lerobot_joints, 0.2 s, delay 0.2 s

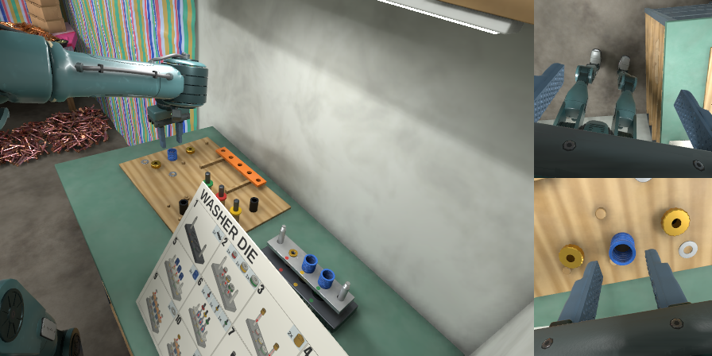R joints 54 66 -72 73 -99 72 -16, 453 -493 76, 0 0 -100, -38 93 0, 44. L joints 116 8 -92 75 114 -98 68, 457 -15 438, 0 0 -100, 0 -100 0, 110. Torso joints 487. Base. Camera -429 -430 637, 72 -33 -62, -33 -94 12
{"right_j1.pos": 53.9, "right_j2.pos": 66.0, "right_j3.pos": -71.8, "right_j4.pos": 73.1, "right_j5.pos": -99.4, "right_j6.pos": 71.7, "right_j7.pos": -15.9, "right_grip.pos": 40, "left_j1.pos": 115.8, "left_j2.pos": 8.0, "left_j3.pos": -92.1, "left_j4.pos": 74.8, "left_j5.pos": 114.4, "left_j6.pos": -98.0, "left_j7.pos": 68.1, "left_grip.pos": 100, "t1.pos": 486.8, "forward.pos": 0.0, "left.pos": 0.0, "turn_left.pos": 0.0}

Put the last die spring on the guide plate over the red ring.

{"right_j1.pos": 53.7, "right_j2.pos": 65.8, "right_j3.pos": -71.9, "right_j4.pos": 72.8, "right_j5.pos": -99.6, "right_j6.pos": 71.2, "right_j7.pos": -16.0, "right_grip.pos": 40, "left_j1.pos": 115.8, "left_j2.pos": 8.0, "left_j3.pos": -92.1, "left_j4.pos": 74.7, "left_j5.pos": 114.4, "left_j6.pos": -98.0, "left_j7.pos": 68.0, "left_grip.pos": 100, "t1.pos": 486.8, "forward.pos": -0.2, "left.pos": -0.1, "turn_left.pos": 0.0}
